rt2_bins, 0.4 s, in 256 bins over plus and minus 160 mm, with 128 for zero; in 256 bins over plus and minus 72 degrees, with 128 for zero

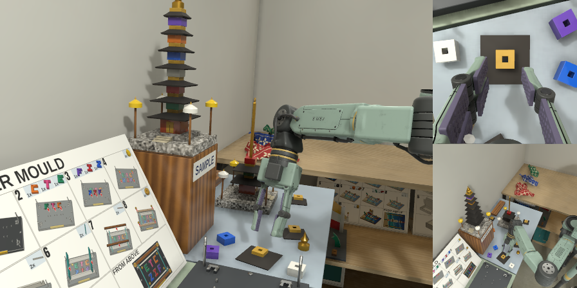R 556 249 68, 3 41 -91, 100 -9 0, 40. Base. Camera 300 1048 427, 43 -88 -21, -89 -45 5

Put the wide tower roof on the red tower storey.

0 129 138 107 128 128 129 182 128 128 128
